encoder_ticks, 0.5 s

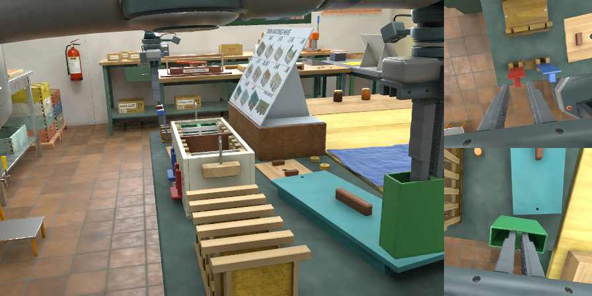R joints 96 54 -97 66 -86 89 -69, 693 -527 179, 1 -1 -100, 99 -15 1, 11. L joints 111 74 -118 100 -86 81 15, 537 532 145, 0 0 -100, -16 -99 0, 36. Torso joints 759. Base. Camera 253 -933 393, 32 90 -29, 94 -35 -3
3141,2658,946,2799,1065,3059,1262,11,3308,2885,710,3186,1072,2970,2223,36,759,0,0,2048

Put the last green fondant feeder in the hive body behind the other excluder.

3221,2669,946,3056,1106,3112,1508,7,3318,2884,703,3185,1076,2972,2222,36,755,0,0,2048
